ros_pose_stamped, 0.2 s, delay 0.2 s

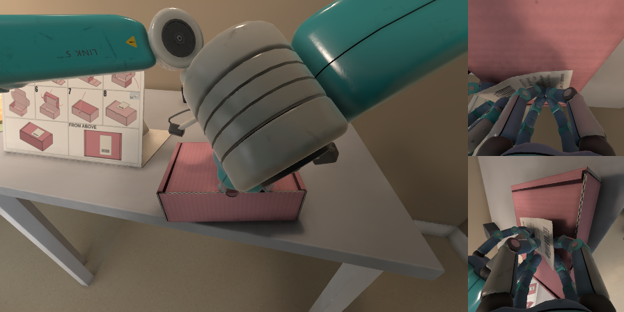R 408 -19 903, 67 -2 -74, -52 70 -48, 26, tips 0 -20 123, 20 0 123, 0 20 123, -19 0 123. L 471 -26 893, 1 -50 -87, 70 62 -34, 3, tips 0 7 122, 8 0 123, 0 -9 123, -9 0 124. Base. Head 0 36. Camera 162 0 1108, 81 -1 -59, -1 -100 0
right_pose: {position: {x: 0.4078, y: -0.0193, z: 0.9032}, orientation: {x: -0.357, y: 0.863, z: -0.144, w: 0.327}}
right_gripper: {position: 0.0263}
right_thumb: {thumb_x: 0.0000, thumb_y: -0.0200, thumb_z: 0.1229}
right_index: {index_x: 0.0198, index_y: 0.0000, index_z: 0.1233}
right_middle: {middle_x: 0.0000, middle_y: 0.0197, middle_z: 0.1234}
right_ring: {ring_x: -0.0193, ring_y: 0.0000, ring_z: 0.1229}
left_pose: {position: {x: 0.4714, y: -0.0256, z: 0.8928}, orientation: {x: 0.367, y: 0.894, z: -0.235, w: 0.104}}
left_gripper: {position: 0.0031}
left_thumb: {thumb_x: 0.0000, thumb_y: 0.0074, thumb_z: 0.1224}
left_index: {index_x: 0.0083, index_y: 0.0000, index_z: 0.1228}
left_middle: {middle_x: 0.0000, middle_y: -0.0091, middle_z: 0.1234}
left_ring: {ring_x: -0.0094, ring_y: 0.0000, ring_z: 0.1235}
base: {forward: 0.0000, left: 0.0000, turn_left: 0.000}
head: {pan: -0.008, tilt: 0.632}

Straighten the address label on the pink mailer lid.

right_pose: {position: {x: 0.3980, y: -0.0202, z: 0.9034}, orientation: {x: -0.357, y: 0.863, z: -0.144, w: 0.327}}
right_gripper: {position: 0.0434}
right_thumb: {thumb_x: 0.0000, thumb_y: -0.0320, thumb_z: 0.1229}
right_index: {index_x: 0.0318, index_y: 0.0000, index_z: 0.1233}
right_middle: {middle_x: 0.0000, middle_y: 0.0317, middle_z: 0.1234}
right_ring: {ring_x: -0.0318, ring_y: 0.0000, ring_z: 0.1229}
left_pose: {position: {x: 0.4721, y: -0.0239, z: 0.8843}, orientation: {x: 0.366, y: 0.896, z: -0.232, w: 0.100}}
left_gripper: {position: 0.0171}
left_thumb: {thumb_x: 0.0000, thumb_y: 0.0216, thumb_z: 0.1282}
left_index: {index_x: 0.0158, index_y: 0.0000, index_z: 0.1262}
left_middle: {middle_x: 0.0000, middle_y: -0.0082, middle_z: 0.1233}
left_ring: {ring_x: -0.0088, ring_y: 0.0000, ring_z: 0.1233}
head: {pan: -0.009, tilt: 0.631}
